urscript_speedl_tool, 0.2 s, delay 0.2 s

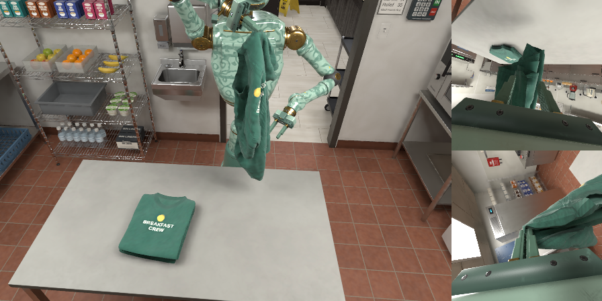R 109 431 1142, 69 36 -62, -27 93 25, 2. L 240 1002 1262, -59 51 -62, 72 -1 -69, 46. Base. Camera 1297, 0 66 75, 100 0 0

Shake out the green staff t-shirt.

speedl(in_tool([0.000, 0.000, 0.000, 0.00, 0.00, 0.00]), a=5) # right
rq_move(255) # right
speedl(in_tool([-0.019, 0.004, 0.001, -0.03, -0.02, -0.01]), a=5) # left
rq_move(148) # left
set_base([0.000, 0.000, 0.00])
